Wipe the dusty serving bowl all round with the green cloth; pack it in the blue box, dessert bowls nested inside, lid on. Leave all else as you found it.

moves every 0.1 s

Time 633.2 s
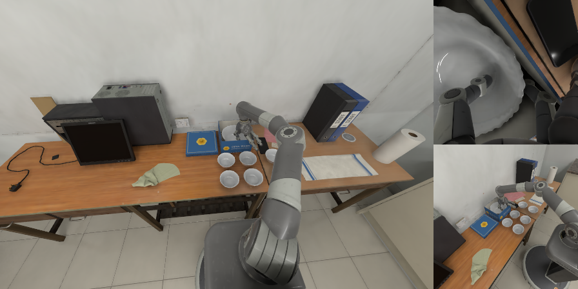C548 R548703431511599491576486437043t500459675i530626655m500526678r470626655e573611347 E495548

hold
hold
R501492498499500499500
R503484496498500497500r500500499
R506478496498500497500t500499500r500500499
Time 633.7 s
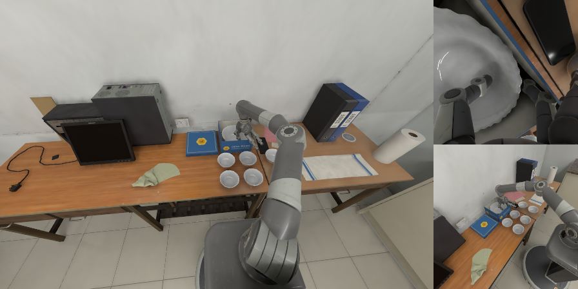C548 R548699430513599490576484437043t500459675i530626655m500526678r470626656e572609347 E495548

R506475495497500497500m500501500r500501500
R505466496m500502500
R502458498m500503500e499481496
R500456500501500501500t500499501m500502500
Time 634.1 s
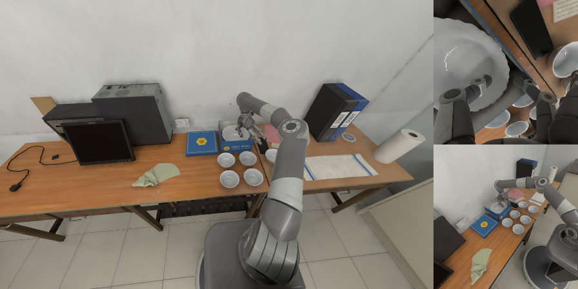C548 R550684429515598488576480438045t500459675i530626655m500527678r470627655e572600345 E495548

R498460502502501503500m500500501
R496468503502500503500t500499501m500499500
R497478503502500503500
R498490502
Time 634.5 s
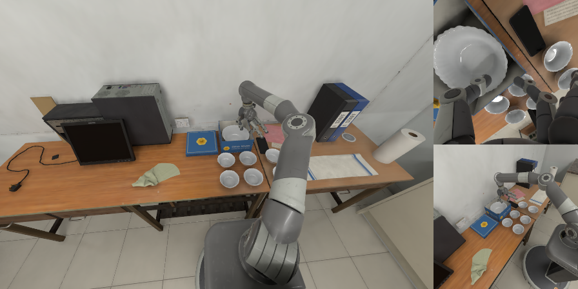C548 R549670430511599491576486437046t500458676i530626655m500527678r470626655e572593342 E495548

hold
R500500500
hold
hold
hold
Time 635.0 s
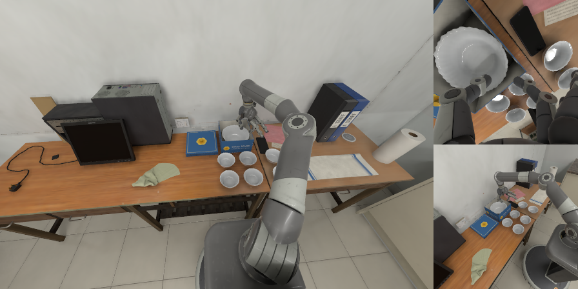C548 R549669430511599491576486436046t500458676i530626655m500527678r470626655e572593342 E495548

R495501488501500501500t500477500i500444523m500535500r500444523
R489501475t500471500i500449523m500539501r500448523
R486499464502500501500t500464500i500468515m500542501r500467515e524481479
R482500457502500501500m500526499r500496503e526479475
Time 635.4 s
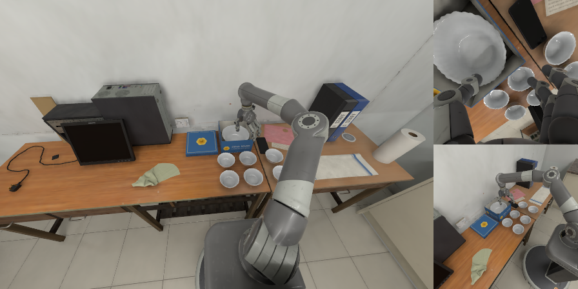C548 R545670420510599493576488436108t500433677i530580677m500563680r470580677e579587336 E495548

R481500453502500502500t500485500m500520498e522477474
R481500453t500489499e518479475
R480500453501500502500e515481476
R480500453501500502500t500496499e512481476
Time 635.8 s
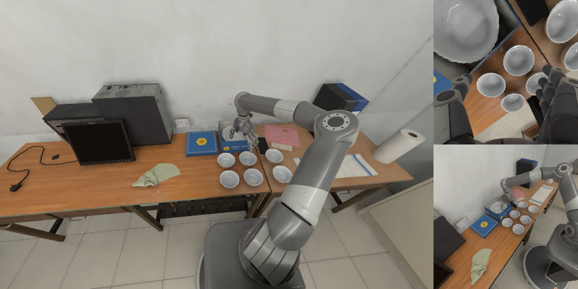C548 R536670400508600497576492436144t500415676i530583678m500583678r470583678e588578324 E495548

R481501452501500502500e510482477
R481501453502500502500e508483478
R480500454e506484479
R480500453501500501500e504485480
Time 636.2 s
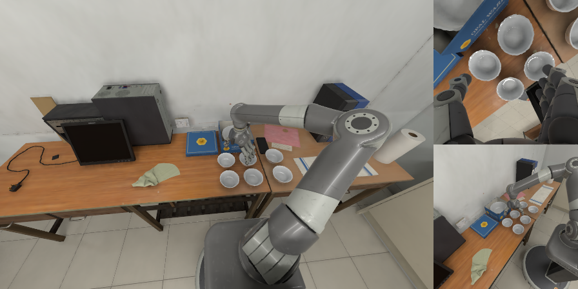C548 R528670379506600501576496436145t500415676i530583678m500583678r470583678e591569314 E495548

R480501453501500502500e503484480
R482502455501500502500e502486483
R484512460501500501500e501493491
R486524467501500501500
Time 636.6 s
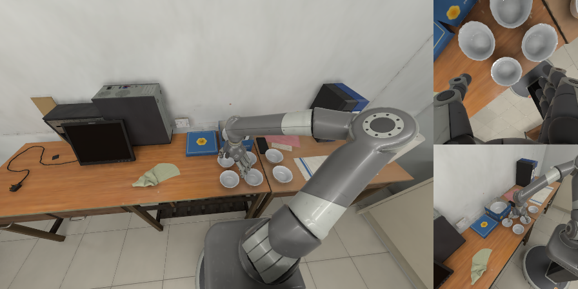C548 R520673359504600504576499435145t500414676i530583678m500583678r470583678e592563307 E495548

R491534482
R497539494e501518521
R500533500
R500522500
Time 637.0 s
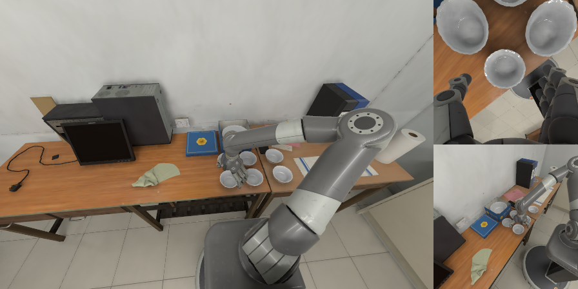C548 R517688354504600504576500435145t500414676i530583678m500583678r470583678e591569314 E495548

R500511500
hold
hold
hold
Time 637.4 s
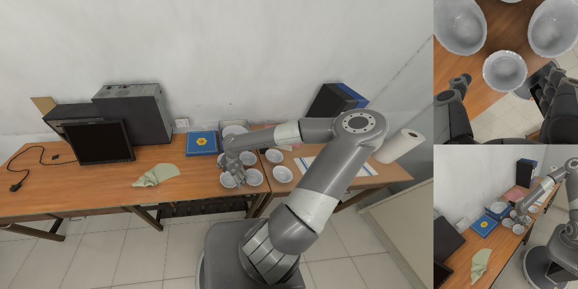C548 R517691354504600504576500435145t500414676i530583678m500583678r470583678e591571316 E495548

hold
hold
R500513500t500509500i500492500m500492500r500492500
R499525500t500513500i500488500m500488500r500488500e501517514
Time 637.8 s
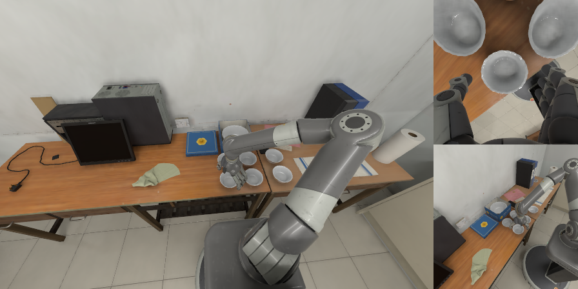C548 R517695354504600504576500435136t500419676i530579678m500578678r470578678e591572317 E495548

R499526501i500489500m500489500r500489500
R500520500t500507500i500489500m500489500r500489500
R500511499t500504500i500489500m500489500r500489500
Rt500505500i500490500m500490500r500490500
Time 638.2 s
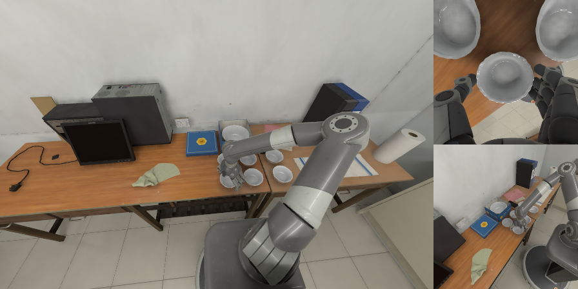C548 R517702354504600504576500435114t500428676i530564678m500565678r470564678e591578322 E495548

Rt500507500i500496500m500496500r500496500
Rt500499500i500501500m500499500r500501500
Rt500503501i500499500m500496500r500499500
Rt500509501i500495500m500492500r500495500
